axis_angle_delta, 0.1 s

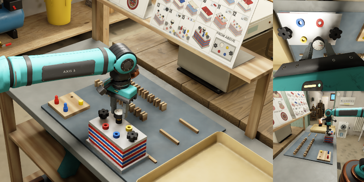R 580 -158 163, 0 1 -100, -18 98 1, 38. Base. Camera -331 -1087 1146, 60 56 -56, 71 -71 5

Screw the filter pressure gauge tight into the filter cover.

position: -0.1 0.0 0.0; rotation: 0.00 0.01 -1.00 33.5; gripper: 3.1
base: 0.0 0.0 0.0
